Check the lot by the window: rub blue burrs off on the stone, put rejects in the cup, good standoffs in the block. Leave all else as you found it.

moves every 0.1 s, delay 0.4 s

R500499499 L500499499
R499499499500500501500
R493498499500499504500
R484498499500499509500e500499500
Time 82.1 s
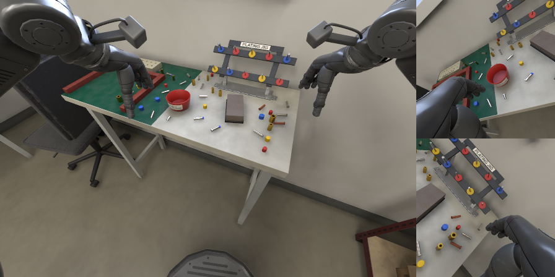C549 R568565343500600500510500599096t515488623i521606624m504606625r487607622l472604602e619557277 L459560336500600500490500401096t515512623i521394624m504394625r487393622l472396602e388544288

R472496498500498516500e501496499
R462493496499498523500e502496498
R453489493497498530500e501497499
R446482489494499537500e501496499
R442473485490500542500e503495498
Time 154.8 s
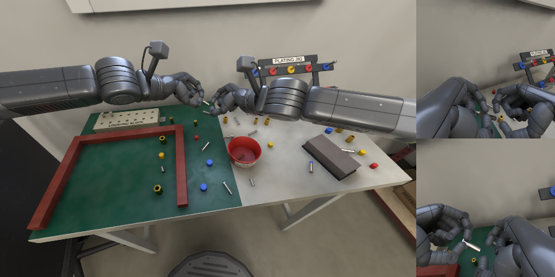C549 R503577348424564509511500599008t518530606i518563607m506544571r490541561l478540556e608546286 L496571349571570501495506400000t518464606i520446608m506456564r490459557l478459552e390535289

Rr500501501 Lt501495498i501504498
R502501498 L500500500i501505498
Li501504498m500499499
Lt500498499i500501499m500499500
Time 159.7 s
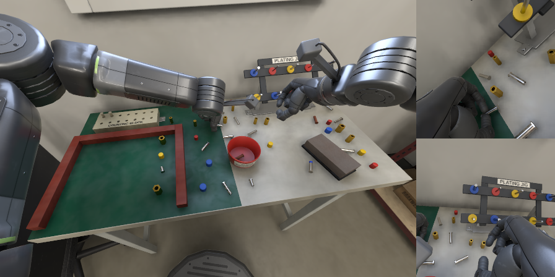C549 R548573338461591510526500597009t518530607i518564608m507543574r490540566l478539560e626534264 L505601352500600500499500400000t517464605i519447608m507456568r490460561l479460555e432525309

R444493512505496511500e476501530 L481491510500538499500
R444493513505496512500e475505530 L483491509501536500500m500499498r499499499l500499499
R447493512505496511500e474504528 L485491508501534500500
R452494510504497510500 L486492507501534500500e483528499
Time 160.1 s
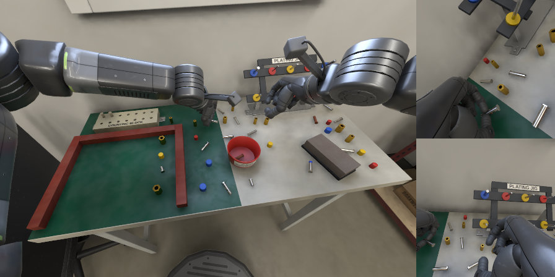C549 R538572341455589512523499597011t518529607i518566608m507543574r490540566l478539560e623534269 L500597355500600499465499406000t517464606i519447608m507456565r490459558l479460552e422526306

R457494508504497509500 L485492507500534500500r500499499e488541503
R466495506503498508500 L483493508500537500500e497541506
R477496505502499506500 L482494508500539500500
R489498502 L485498507501537500500
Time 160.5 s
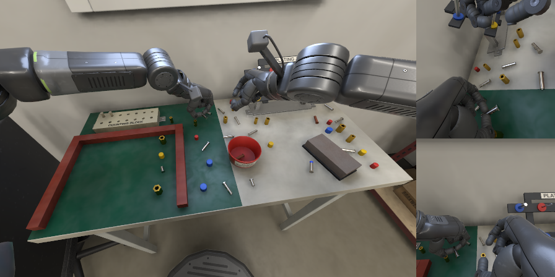C549 R515569345441580514518496598011t518528607i518566608m507543574r490540566l478539560e613534280 L494593358500600500425500434000t518464606i519447608m507455563r490458557l478459551e410530302

R497498500 L489504505501530500500
L493513503500520500500
L496518501500512501500
L497518500
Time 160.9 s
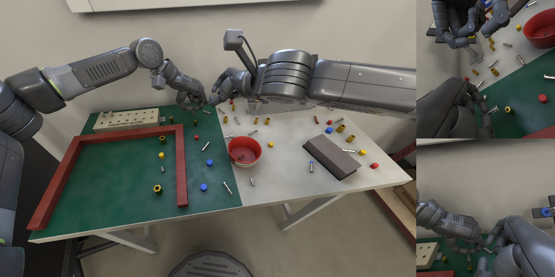C549 R502567348434573515516494599011t518528607i518566608m507543574r490540566l478539560e605536287 L487591362500600500402500479000t518464606i519447608m507455563r490457556l478458551e409544304

L499513499
L500506499
hold
L501499499
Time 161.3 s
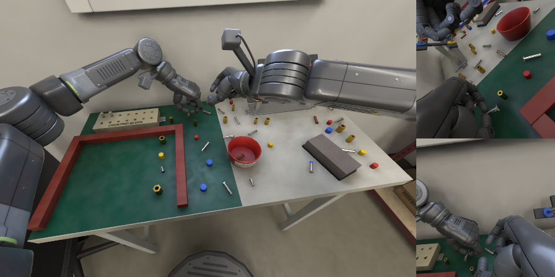C549 R502567348433573515516494598011t518528607i518566608m507543574r490540566l478539560e604536288 L484597363500600500400500505000t518464606i519447608m507455563r490457556l478458551e413550307

hold
hold
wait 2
R502499499 L501499499
hold
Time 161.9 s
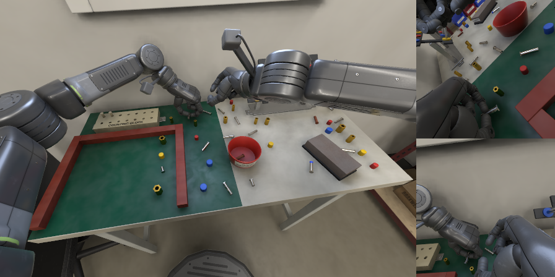C549 R502567348433573515516494598011t518528607i518566608m507543574r490540566l478539560e604536288 L484600363500600500400500505000t518464606i519447608m507455563r490457556l478458551e413552307

hold
L501498499
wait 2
L500500498
L500502498
L500504499t500498499i500503498
L500505499t500501500i500499500e501500501
